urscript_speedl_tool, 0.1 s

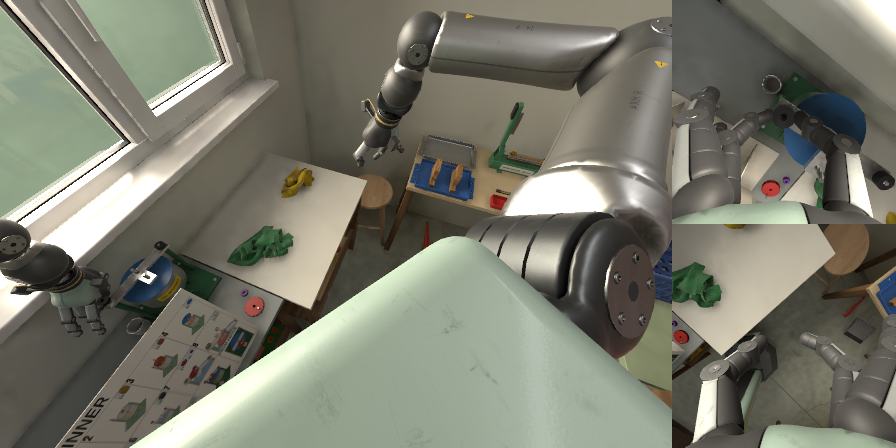R 98 446 522, -13 97 22, 85 0 53, 37, tips 0 -28 145, 23 102 129, 0 26 146, -23 102 129. L -628 615 159, -29 96 -4, -15 0 99, 21, tips 0 20 144, 23 -78 145, 0 -19 147, -23 -78 145. Base. Camera 838, 0 84 55, 100 0 0

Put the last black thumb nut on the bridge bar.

speedl(in_tool([0.000, 0.000, 0.000, 0.00, 0.00, 0.00]), a=5) # right
rq_move(180) # right
set_thumb([0.000, 0.000, 0.000]) # right
set_index([0.000, 0.000, 0.000]) # right
set_middle([0.000, 0.000, 0.000]) # right
set_ring([0.000, 0.000, 0.000]) # right
speedl(in_tool([-0.010, 0.000, 0.018, 0.00, 0.00, 0.00]), a=5) # left
rq_move(243) # left
set_thumb([0.000, 0.000, 0.000]) # left
set_index([0.000, 0.000, 0.000]) # left
set_middle([0.000, 0.000, 0.000]) # left
set_ring([0.000, 0.000, 0.000]) # left
set_base([0.000, 0.000, 0.00])
